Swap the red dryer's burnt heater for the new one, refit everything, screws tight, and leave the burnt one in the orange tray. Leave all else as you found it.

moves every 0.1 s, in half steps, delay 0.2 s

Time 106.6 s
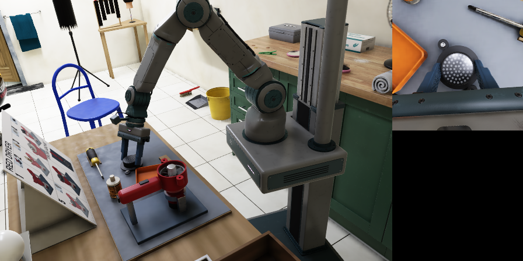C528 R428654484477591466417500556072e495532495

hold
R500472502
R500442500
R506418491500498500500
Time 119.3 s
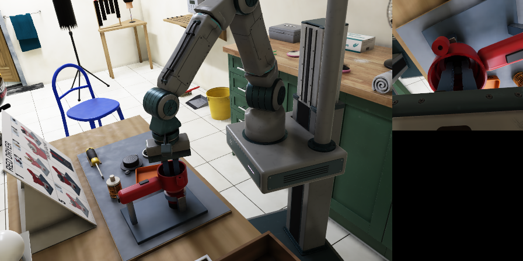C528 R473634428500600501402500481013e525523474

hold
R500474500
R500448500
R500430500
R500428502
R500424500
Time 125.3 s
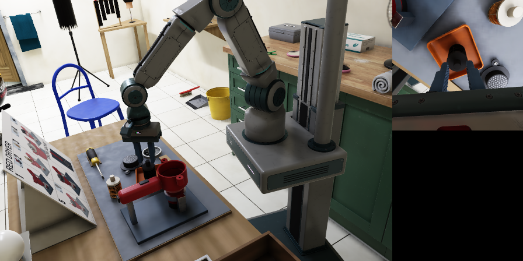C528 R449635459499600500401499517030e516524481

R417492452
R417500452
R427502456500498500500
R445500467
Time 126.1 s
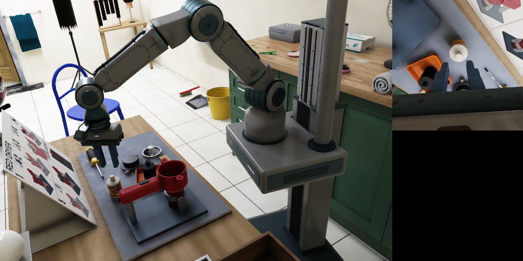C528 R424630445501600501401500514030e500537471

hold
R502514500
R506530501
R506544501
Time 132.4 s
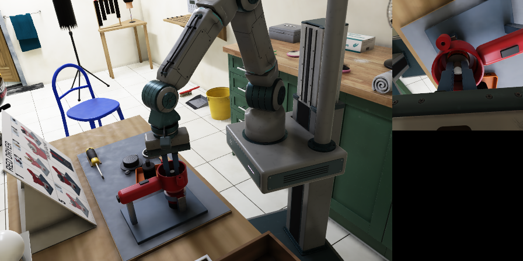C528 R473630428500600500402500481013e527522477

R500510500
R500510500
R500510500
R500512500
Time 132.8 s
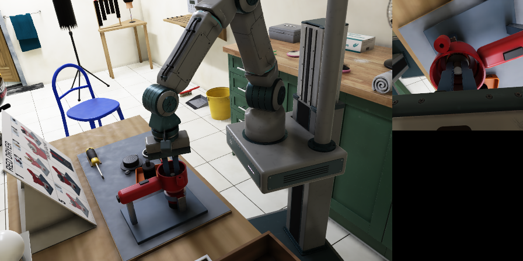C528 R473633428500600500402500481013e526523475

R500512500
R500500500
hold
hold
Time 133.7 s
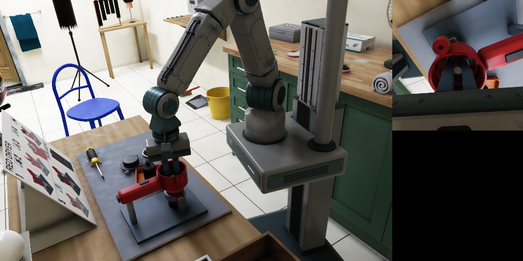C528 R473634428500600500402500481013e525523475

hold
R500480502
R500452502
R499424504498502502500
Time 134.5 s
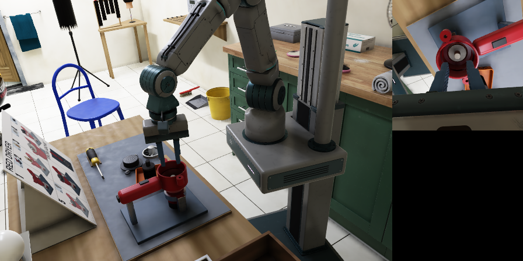C528 R472618429499600499402499482030e530520481

R464522597485534503500
R464538597483534503500
R462542597483534505500
R461540599485534505500
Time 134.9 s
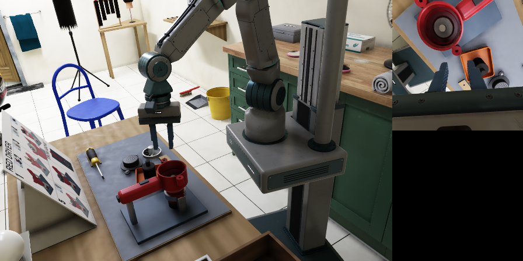C528 R466619447496599490400496504033e533517491

R463540599485534505503
R461542599485534505500
R463540599483536505500
R461540599483536503500
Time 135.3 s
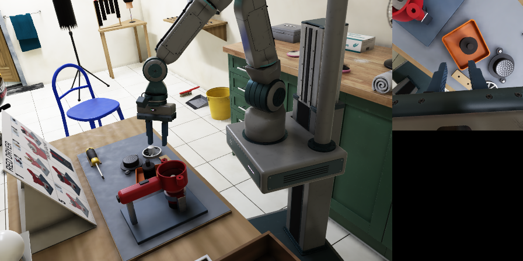C528 R458627467489597480404495529036e532516497

R461540599485534503500
R462540595485532505500
R465538591487532506503
R472530574489526504500
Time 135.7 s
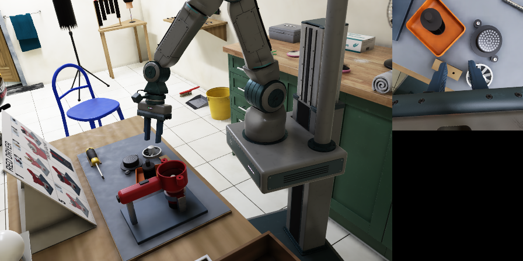C528 R448637490479594472416498555036e521518500

R478520553491518502500
R489510528496510501500
R496504511
R500502502500502500500
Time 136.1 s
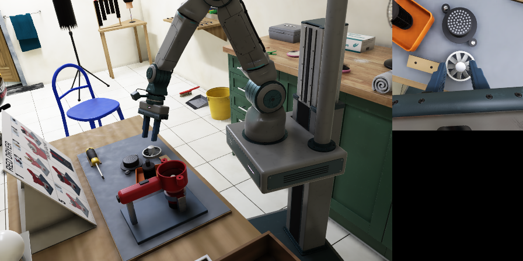C528 R444641502473591469425500566039e515520503

hold
hold
hold
R501516496
R501532496
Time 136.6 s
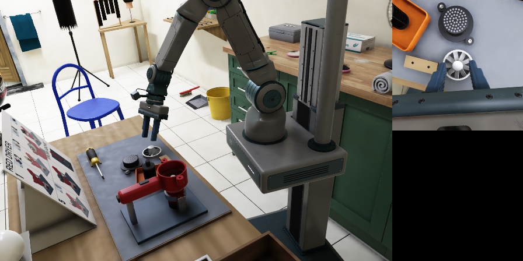C528 R444642502473591469426500567039e514521504

R500544498
R500544500
R502538500
R502528500
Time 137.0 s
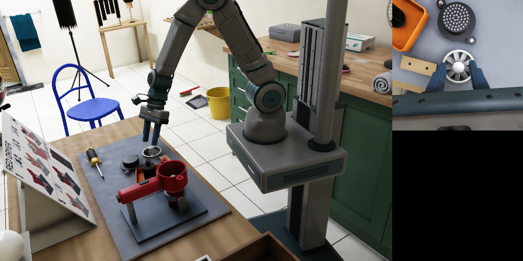C528 R444647502473591470426500567039e509523504

R502516500
R500506500
hold
hold
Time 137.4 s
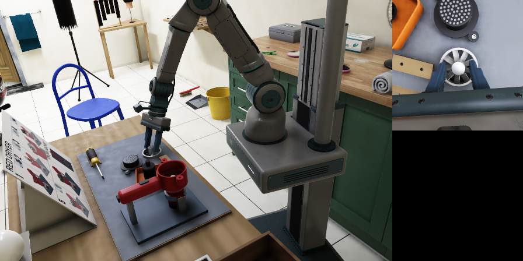C528 R444653502473591470426500567039e504525504

R500500500500500500461
hold
hold
hold
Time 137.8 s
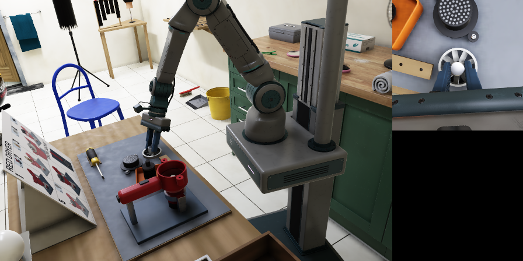C528 R444653502473591470426500567023e504525504

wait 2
R500474500
R500446498
R503422492500498502500
R505414485500496500500
R509410475500492500500
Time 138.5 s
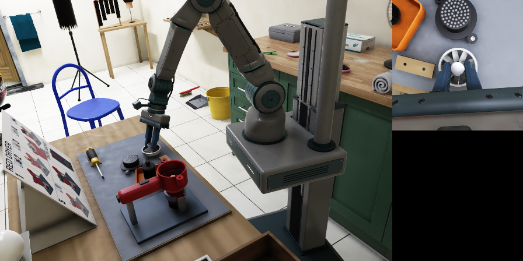C528 R444648502473591469426500567023e509523504

R513414464500488500500
R519422451500486500500
R524430437500482500500
R529442422500478500500
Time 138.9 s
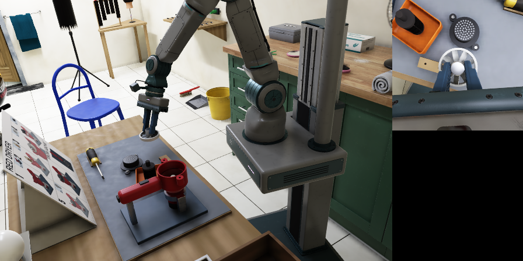C528 R446628495474591468421500562023e528516504

R532454412500474500500
R534468405500472498500
R537478401500472500500
R539488397498472500500
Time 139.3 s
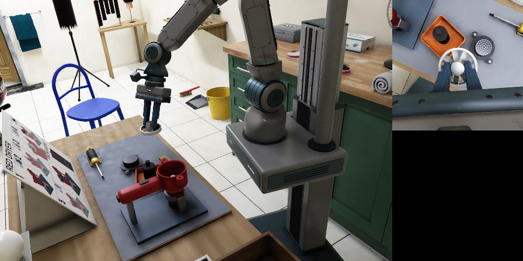C528 R452618481479591465414499550023e536514505

R541490398498470500500
R539492397498470500500
R539492397500470500500
R539492397500470500500
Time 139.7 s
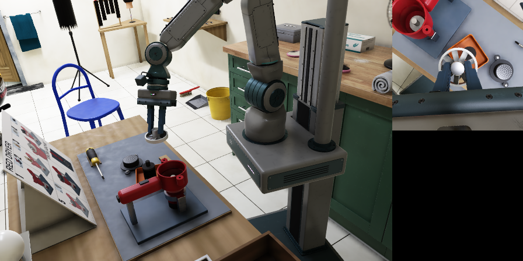C528 R461614458488591461404500529023e539514503

R539492399500470500500
R538500407498472500500
R533510419498476500500
R520522449498486500500
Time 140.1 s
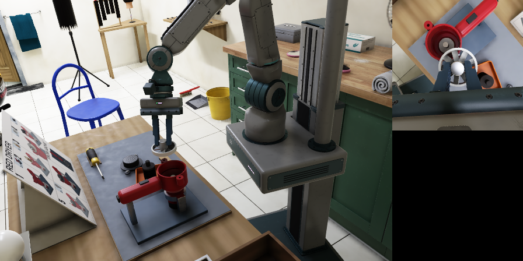C528 R469613437496591460400500508023e536515498

R508530477500494500500
R501522496
hold
hold
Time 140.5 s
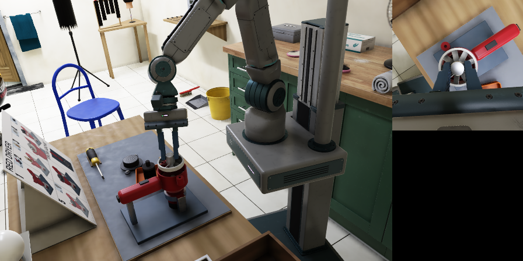C528 R473618427500591459400500499023e532516494

hold
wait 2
R500504500
R500508500
R500510500
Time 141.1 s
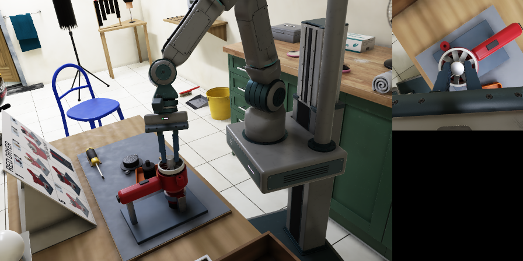C528 R473618427500591459400500499023e532516494

R500510502
R500510502
R500510500
R500510500
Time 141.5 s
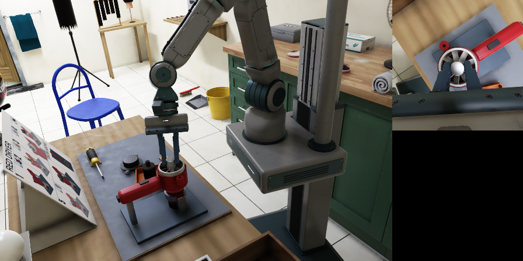C528 R473621428500591459400500499023e531517493

R500512500
R500512500
R500512500
R502510500
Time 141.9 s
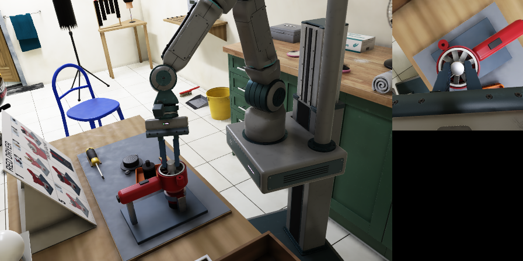C528 R473623428500591459400500499023e530517492

R500510500
R500510500
R500510500
R500510500498498500500
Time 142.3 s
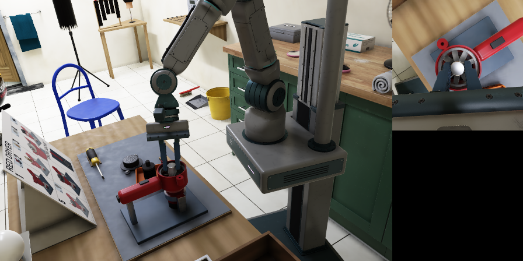C528 R473625427500591459400500499023e529517491

R500500500500500500500
hold
hold
hold
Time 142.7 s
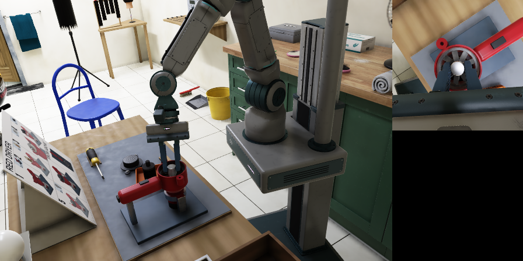C528 R473626427501591459400500499023e528518491

hold
hold
R500500500500498500515
hold
hold
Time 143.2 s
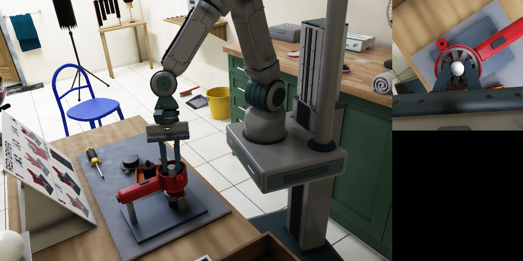C528 R473626427500591459400500499027e529518491

hold
R500494502
R500470502
R497448506500502500503
R484438521500508500500
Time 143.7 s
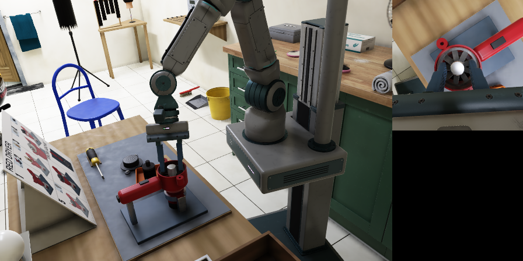C528 R473625428501591459400500498038e529518491

R466450542500514500508
R450484562500518500500
R441522575500522500505
R436542580500524498500
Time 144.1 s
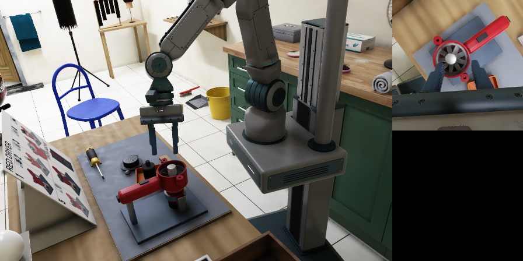C528 R468614433498591459400500505047e534516496

R436546580500524500505
R436546580500524500500
R438546580500526500505
R438544580500526500500
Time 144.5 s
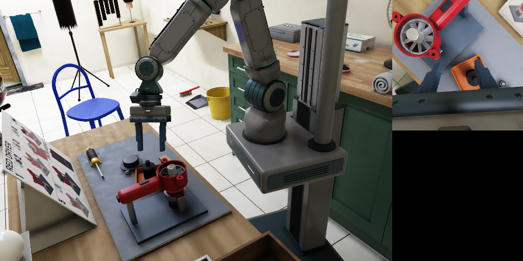C528 R455622450491591460402500521057e528517496

R438544580500524500506
R436544580502524500500
R437546578502524500504
R441542575500524502500
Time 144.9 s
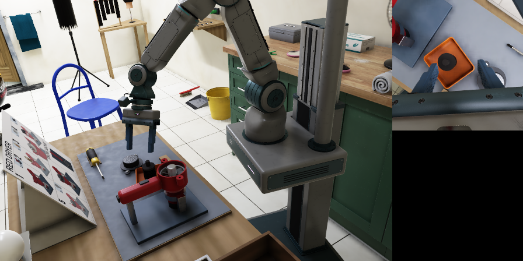C528 R442631466485591462408501539068e518520496

R448538570500522502500
R462528554500516500500
R473520534500510500500
R485508516
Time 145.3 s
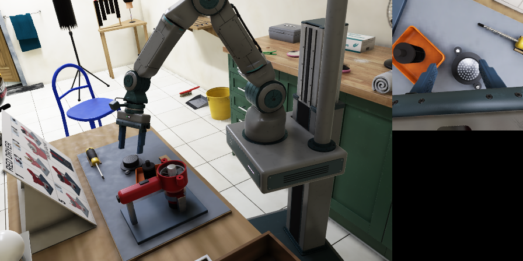C528 R430640481478591465415500553072e507525498

R497504506502502500503
hold
hold
hold
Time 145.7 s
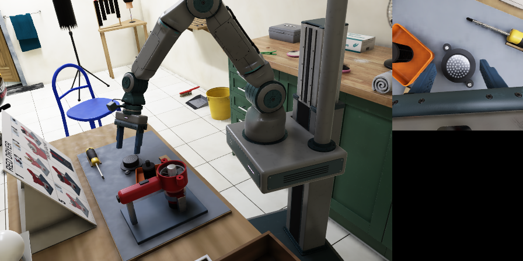C528 R428642484477591466417500556075e503527498

hold
R500502500
R500516500
R500530500
R500542500
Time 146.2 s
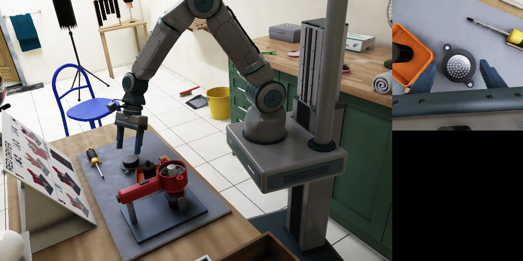C528 R428643484477591466417500556075e502527498

R500544500
R500538502
R500528500
R500516500
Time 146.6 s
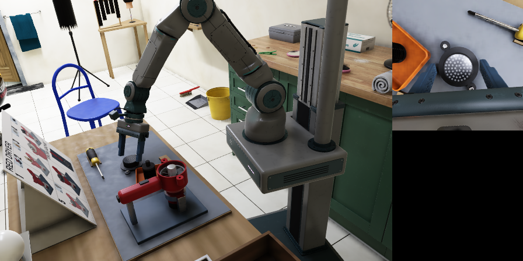C528 R428651484478591466417500556075e498530498

hold
hold
hold
R500500500498500502460
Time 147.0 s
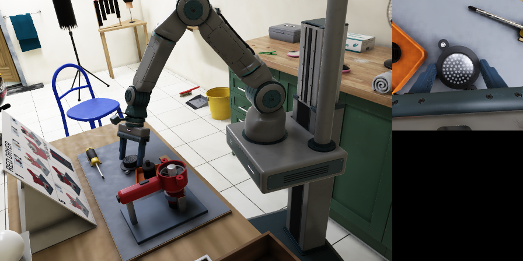C528 R428654484477591466417500556075e495531499

R500500500498500500460
R500500502500500500460
R500500500500500500490
R500500500500502500490
R500500500500500500490
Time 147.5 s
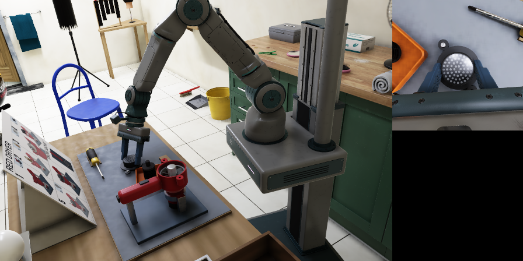C528 R428654485477591466417500556055e495531499

hold
R500500500500500500500
hold
hold
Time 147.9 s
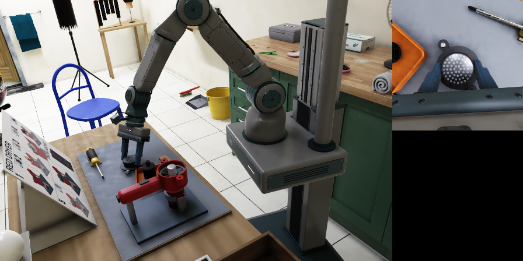C528 R428654484477591466417500556055e495531500

hold
R500472500
R502444498
R507418493500498500500
R511410486500496500500
R517408477500492500500
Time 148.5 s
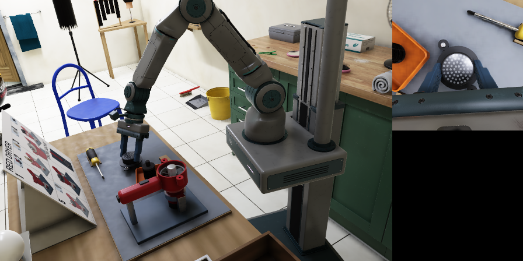C528 R428646484477591466417500556055e502527499

R525412466500488500500
R535420454500486500500
R545430441500482500500
R555444431500478498500
